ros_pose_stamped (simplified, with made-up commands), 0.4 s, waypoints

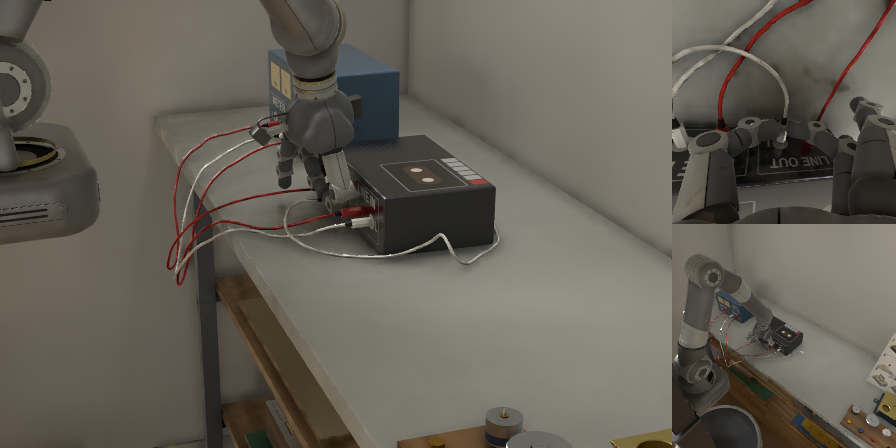R 500 8 32, 15 18 -97, -6 98 17, 5, tips 0 -16 157, 30 95 176, 0 12 159, -30 95 176. Base. Camera -21 -1443 571, 32 88 -35, 94 -35 -1
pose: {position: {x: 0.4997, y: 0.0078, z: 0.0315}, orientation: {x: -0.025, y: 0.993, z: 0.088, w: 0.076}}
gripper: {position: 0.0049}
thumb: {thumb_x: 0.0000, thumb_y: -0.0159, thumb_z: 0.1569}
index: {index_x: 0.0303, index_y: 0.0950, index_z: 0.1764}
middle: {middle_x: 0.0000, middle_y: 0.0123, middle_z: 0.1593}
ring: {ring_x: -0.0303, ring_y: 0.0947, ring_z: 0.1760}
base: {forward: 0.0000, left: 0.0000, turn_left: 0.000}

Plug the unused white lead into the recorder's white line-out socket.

pose: {position: {x: 0.5013, y: 0.0075, z: 0.0316}, orientation: {x: -0.023, y: 0.993, z: 0.088, w: 0.076}}
gripper: {position: 0.0000}
thumb: {thumb_x: 0.0000, thumb_y: -0.0073, thumb_z: 0.1524}
index: {index_x: 0.0303, index_y: 0.0949, index_z: 0.1765}
middle: {middle_x: 0.0000, middle_y: -0.0024, middle_z: 0.1512}
ring: {ring_x: -0.0303, ring_y: 0.0942, ring_z: 0.1763}
base: {forward: -0.0001, left: 0.0000, turn_left: 0.000}
